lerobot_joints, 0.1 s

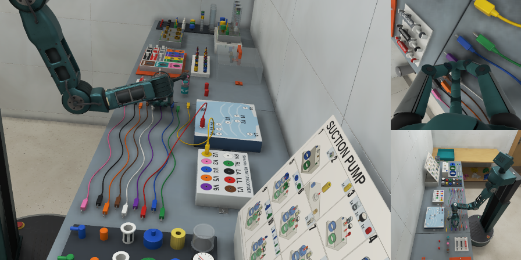R joints 8 14 95 76 -92 109, 489 137 25, 11 57 -81, -15 -80 -58, 0, tips 0 -7 152, 8 5 152, -8 5 152. Torso joints 628. Base. Camera 242 -1289 705, 23 85 -48, 97 -22 9
{"j1.pos": 7.9, "j2.pos": 14.2, "j3.pos": 94.5, "j4.pos": 75.7, "j5.pos": -92.0, "j6.pos": 108.7, "grip.pos": 0, "thumb_x.pos": 0.0, "thumb_y.pos": -6.7, "thumb_z.pos": 151.5, "index_x.pos": 7.9, "index_y.pos": 4.5, "index_z.pos": 152.3, "middle_x.pos": -7.8, "middle_y.pos": 4.5, "middle_z.pos": 152.2, "t1.pos": 628.4, "forward.pos": 0.0, "left.pos": 0.0, "turn_left.pos": 0.0}

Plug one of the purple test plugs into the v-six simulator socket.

{"j1.pos": 7.3, "j2.pos": 14.2, "j3.pos": 93.9, "j4.pos": 75.5, "j5.pos": -91.3, "j6.pos": 108.3, "grip.pos": 0, "thumb_x.pos": 0.0, "thumb_y.pos": -4.1, "thumb_z.pos": 150.1, "index_x.pos": 3.2, "index_y.pos": 2.0, "index_z.pos": 150.0, "middle_x.pos": -4.9, "middle_y.pos": 2.6, "middle_z.pos": 150.2, "t1.pos": 628.4, "forward.pos": 0.0, "left.pos": 0.0, "turn_left.pos": 0.0}
